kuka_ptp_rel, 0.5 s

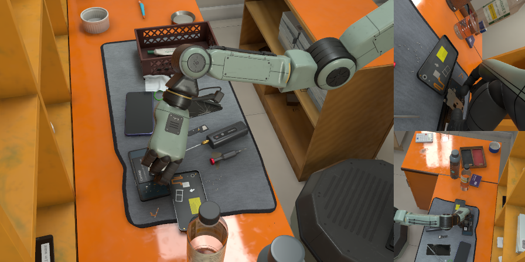R joints -45 45 61 33 -77 -86, 539 608 30, 34 23 -91, -55 84 1, 18, tips 22 31 129, 23 81 131, 8 54 76, -14 52 67. Torso joints 492. Camera 158 1075 818, 34 -58 -74, -85 -53 3

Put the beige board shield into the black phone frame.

PTP_REL {A1 -1.61, A2 10.49, A3 -21.81, A4 5.16, A5 3.79, A6 -14.66}
GRIP(2.4)
